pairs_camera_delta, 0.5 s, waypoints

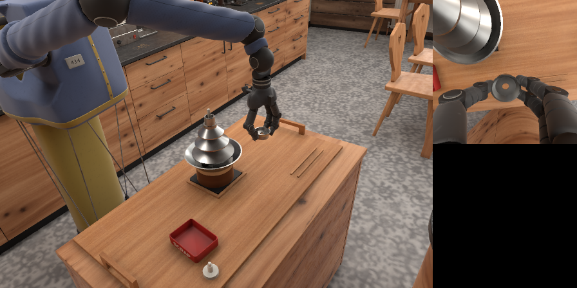R 160 -44 1182, 8 83 56, 78 -40 49, 39, tips 0 -32 176, 15 30 178, -15 31 178. Base. Camera 863, -8 -83 -55

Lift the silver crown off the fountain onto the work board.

position x=+64 y=+111 z=+65 rotation rx=-0.2 ry=+0.4 rz=-0.6 grip=-15 thumb thumb_x=+0 thumb_y=+6 thumb_z=-1 index index_x=+0 index_y=-6 index_z=-1 middle middle_x=+0 middle_y=-6 middle_z=-1 | base forward=+0 left=+0 turn_left=+0.0
